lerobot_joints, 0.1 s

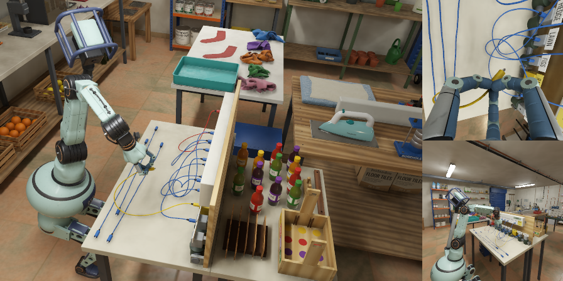R joints 43 -5 91 34 78 -27, 426 -183 187, 36 21 -91, 89 -37 27, 0, tips 0 -9 133, 5 3 130, -7 6 134. Torso joints 30. Base. Camera 792 -1214 1165, -9 79 -60, 98 17 8
{"j1.pos": 43.1, "j2.pos": -5.3, "j3.pos": 91.1, "j4.pos": 33.8, "j5.pos": 77.8, "j6.pos": -27.1, "grip.pos": 0, "thumb_x.pos": 0.0, "thumb_y.pos": -8.8, "thumb_z.pos": 133.3, "index_x.pos": 5.0, "index_y.pos": 3.0, "index_z.pos": 129.7, "middle_x.pos": -7.3, "middle_y.pos": 6.3, "middle_z.pos": 133.9, "t1.pos": 29.6, "forward.pos": 0.0, "left.pos": 0.0, "turn_left.pos": 0.0}

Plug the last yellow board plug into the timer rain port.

{"j1.pos": 43.2, "j2.pos": -1.9, "j3.pos": 85.6, "j4.pos": 33.4, "j5.pos": 71.8, "j6.pos": -12.8, "grip.pos": 6, "thumb_x.pos": 0.0, "thumb_y.pos": 8.1, "thumb_z.pos": 119.1, "index_x.pos": -11.0, "index_y.pos": -7.0, "index_z.pos": 114.5, "middle_x.pos": 14.1, "middle_y.pos": -8.2, "middle_z.pos": 111.9, "t1.pos": 29.6, "forward.pos": 0.1, "left.pos": 0.0, "turn_left.pos": 0.0}
